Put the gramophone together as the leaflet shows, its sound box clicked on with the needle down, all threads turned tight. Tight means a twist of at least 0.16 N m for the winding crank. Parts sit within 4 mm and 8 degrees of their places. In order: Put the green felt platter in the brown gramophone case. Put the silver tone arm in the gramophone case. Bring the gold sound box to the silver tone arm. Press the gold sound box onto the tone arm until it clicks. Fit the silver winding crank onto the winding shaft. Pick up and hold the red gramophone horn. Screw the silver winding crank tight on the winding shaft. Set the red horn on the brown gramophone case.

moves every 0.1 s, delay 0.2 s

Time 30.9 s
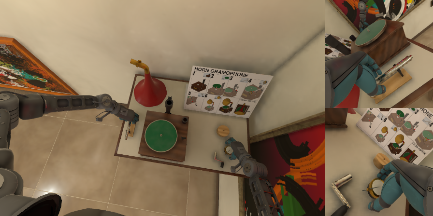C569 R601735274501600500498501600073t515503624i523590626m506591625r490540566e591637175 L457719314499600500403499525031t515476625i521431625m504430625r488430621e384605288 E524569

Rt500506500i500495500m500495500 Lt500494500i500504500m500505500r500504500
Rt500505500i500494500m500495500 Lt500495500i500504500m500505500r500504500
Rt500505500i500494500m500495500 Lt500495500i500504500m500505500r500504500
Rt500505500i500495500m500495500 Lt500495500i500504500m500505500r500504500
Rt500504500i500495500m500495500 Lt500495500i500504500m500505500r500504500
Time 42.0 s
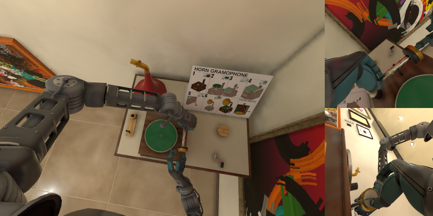C569 R521689265518500598426433513056t515511624i524582625m507582625r490540566e549644151 L533692298498600502404497529010t515466624i521440625m504441625r488444621e428611305 E524569

hold
R500500502
R501500505 L500500499t502461480i499522490m501512494r501505498
R501500507 L499500498t504454471i499527486m501515492r501507497
R501500508 L499500495500500500500t505453471i498528486
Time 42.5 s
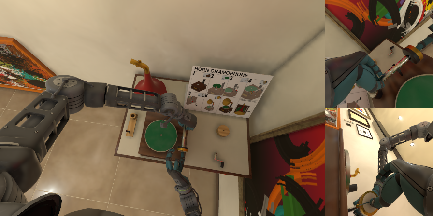C569 R520688266517499598426433513056t515511624i524582625m507582625r490540566e548644151 L533692299498600502404497529010t515466624i521440625m504441625r488444621e428611305 E524569

R502499511500500500500 L499500493t505452470i497529485m501516492
R503498513 L500500492m502517491
R504498514 L500500491
R505497515t504499501 L499500490
R505497514
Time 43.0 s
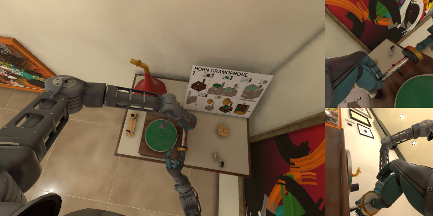C569 R519689267518502598427434515056t512511624i524582625m507582625r490540566e548644152 L533692298498600503404497528009t513465624i520440625m501442625r488444621e427611305 E524569

Rt505499501 Lt511451468i499528486m503514493r500505498
R504497509t506499502 L499501494
R503497504 L500501498
R501498499 L500501499
R500499496t504499501 L500501501e503497502
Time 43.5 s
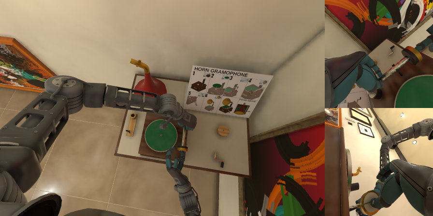C569 R520689267519502598427434516055t514512624i524582625m507582625r490540566e547643151 L533692298498600503404498528009t513465624i520440625m502442625r487444621e427611304 E524569

R500500496
Rt499500499
Rt497500499
Rt497500499
Rt498495499i500505500m500505500 Lt505461480i499522491m502511495r501504499
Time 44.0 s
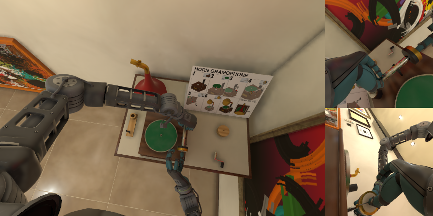C569 R520688266518500598427433513056t518511625i524582625m507582625r490540566e548643151 L533692298498600502404497529009t514465624i521440625m502442625r487445621e428610305 E524569

Rt499495500 Lt501485495i500508497m501504498r500501500
Lt500501500i499499500m500499500r500499500
L500501500t500503500i499497500m499497500r500497500
Lt500504499i500495500m499495500r500495500
Lt501517499i500483500m500485500r500486500
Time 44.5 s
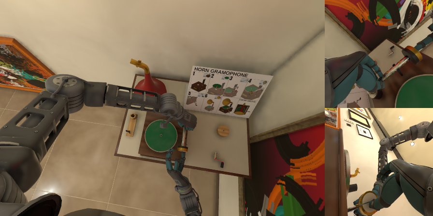C569 R520688266517500598427433513066t515506624i524587625m507587625r490540566e548643151 L533692298498600502404497529013t514467625i521438625m502441625r488444621e428610305 E524569

Lt501527499i500473500m499477500r499474501
Lt500522500i500480500m502479500r500478501
Lt500511500i500492500m502487500r500484500
hold
Lm501498500
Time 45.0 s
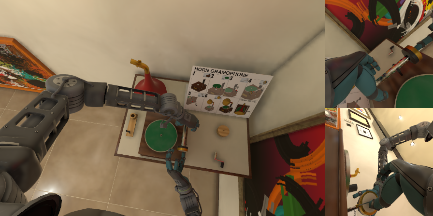C569 R520688266517500598427433513066t515506625i524587625m507587625r490540566e548643151 L533692298498600502404497528065t515494624i521412625m503414625r487416622e428610305 E524569

hold
R499500497 L500499500
R497500485 L500491500
R496500472501498499500 L499482501
R501497472507489497500 L497475503501500497500
R507493481513479496500 L494471508503501492500
